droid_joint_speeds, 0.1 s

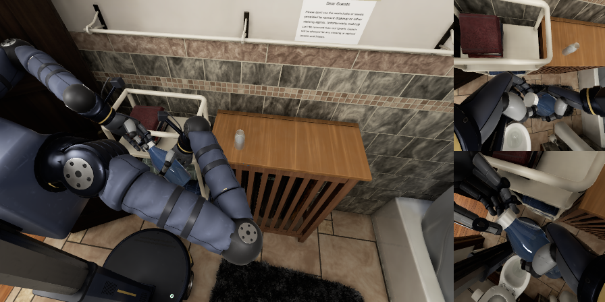R joints -42 66 35 140 101 -87 46, 207 -254 140, -70 47 -54, 68 19 -71, 29, tips 16 21 121, 21 67 123, 5 62 123, -11 72 120, -26 86 109. L joints 95 0 -91 121 -109 67 -21, 266 -204 214, -40 -68 -61, -75 -13 64, 27, tips 15 -26 123, 21 -68 126, 4 -69 125, -13 -62 122, -28 -64 109. Torso joints 831. Camera -136 -538 766, 60 12 -79, 17 -99 -2

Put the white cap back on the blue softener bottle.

[-0.01, -0.01, 0.01, 0.00, 0.00, -0.01, -0.01, 0.86, 0.000, 0.000, 0.000, 0.000, -0.013, -0.018, 0.000, 0.000, 0.000, 0.000, 0.000, 0.000, -0.005, -0.012, 0.008, 0.00, -0.01, 0.00, -0.01, 0.00, 0.00, 0.00, 0.85, -0.001, 0.045, 0.002, -0.001, -0.047, 0.010, -0.001, -0.026, 0.009, 0.000, -0.011, 0.000, -0.001, -0.015, 0.000, 0.000]
